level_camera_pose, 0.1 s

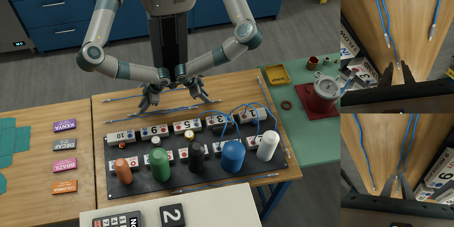R -220 1477 981, -47 88 -8, 17 0 -99, 26. L 116 1474 1035, 46 88 7, -15 0 99, 29. Base. Camera 2326, -4 84 54, 100 5 0
R445869495453588492517500401026 L529869509546588507485500599029 B500500500

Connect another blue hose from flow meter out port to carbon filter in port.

R437873495440580490516500401023
